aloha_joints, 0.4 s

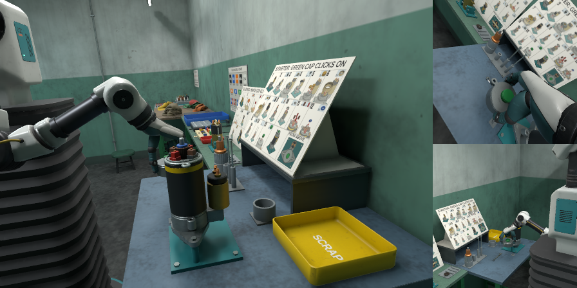R joints 6 17 112 30 -82 -16, 456 -257 133, 0 0 -100, 91 43 0, 70, tips 15 6 125, 24 91 125, 6 91 125, -10 42 56, -22 41 51. Torso joints 446. Base. Camera 460 -959 361, 17 95 -25, 98 -20 -7
[0.106, 0.296, 1.958, 0.519, -1.425, -0.283, 0.73, 0.015, 0.006, 0.125, 0.024, 0.091, 0.125, 0.006, 0.091, 0.125, -0.010, 0.042, 0.056, -0.022, 0.041, 0.051, 0.446, 0.000, 0.000, 0.000]

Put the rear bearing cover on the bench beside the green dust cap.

[0.056, 0.162, 1.785, 0.418, -1.238, -0.414, 0.58, 0.016, 0.022, 0.123, 0.024, 0.083, 0.126, 0.006, 0.081, 0.124, -0.010, 0.042, 0.056, -0.021, 0.041, 0.052, 0.446, 0.000, 0.000, 0.000]
